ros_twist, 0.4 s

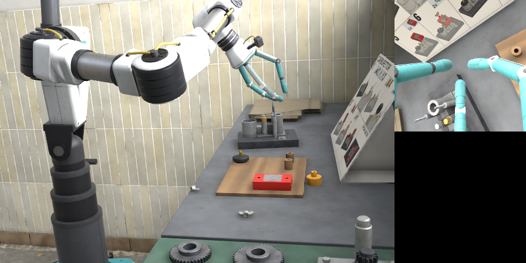R 663 -30 186, 63 13 -77, -71 -31 -63, 25, tips 0 -19 199, 17 9 199, -17 10 199. Base. Camera 555 -1408 468, -10 96 -26, 99 8 -7

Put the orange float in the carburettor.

twist: {linear: {x: 0.056, y: -0.203, z: -0.004}, angular: {x: 0.07, y: 0.44, z: -0.23}}
gripper: {position: 0.025}
thumb: {thumb_x: 0.000, thumb_y: 0.000, thumb_z: 0.000}
index: {index_x: 0.000, index_y: 0.000, index_z: 0.000}
middle: {middle_x: 0.000, middle_y: 0.000, middle_z: 0.000}
cmd_vel: {linear: {x: 0.000, y: 0.000}, angular: {z: 0.000}}
